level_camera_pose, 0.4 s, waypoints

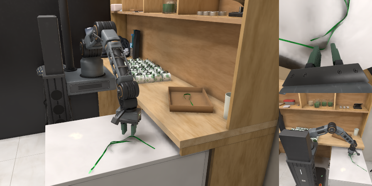R -46 503 874, 0 100 0, -95 0 30, 30. Camera 1326, 0 35 94, 100 0 0
R488626469500600500405500530030

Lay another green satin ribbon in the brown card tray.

R489632470500600500405500530030
